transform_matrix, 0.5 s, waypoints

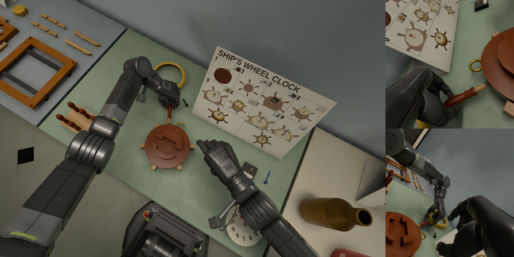R 425 71 204, 27 50 -82, 39 72 57, 29, tips 15 16 124, 15 77 126, 6 44 74, -10 40 66, -22 39 60. L 563 284 39, -14 -4 -99, -49 87 3, 6, tips 16 -32 124, 16 -61 125, 6 -45 63, -10 -43 56, -22 -42 51. Base. Camera 285 68 788, 30 11 -95, 49 -87 6
right matrix: -0.880 0.387 0.275 0.425 0.475 0.721 0.504 0.071 -0.003 0.574 -0.819 0.204; gripper: 0.029; thumb: 0.015 0.016 0.124; index: 0.015 0.077 0.126; middle: 0.006 0.044 0.074; ring: -0.010 0.040 0.066; little: -0.022 0.039 0.060
left matrix: -0.861 -0.487 -0.144 0.563 -0.487 0.873 -0.043 0.284 0.147 0.033 -0.989 0.039; gripper: 0.006; thumb: 0.016 -0.032 0.124; index: 0.016 -0.061 0.125; middle: 0.006 -0.045 0.063; ring: -0.010 -0.043 0.056; little: -0.022 -0.042 0.051
base: 0.000 0.000 0.000

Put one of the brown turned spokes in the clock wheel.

right matrix: -0.880 0.386 0.276 0.425 0.474 0.722 0.504 0.072 -0.004 0.575 -0.818 0.204; thumb: 0.015 0.016 0.125; middle: 0.006 0.043 0.074; little: -0.021 0.039 0.060
left matrix: -0.862 -0.487 -0.144 0.560 -0.486 0.873 -0.043 0.284 0.146 0.033 -0.989 0.039; gripper: 0.000; thumb: 0.017 -0.043 0.121; index: 0.017 -0.051 0.122
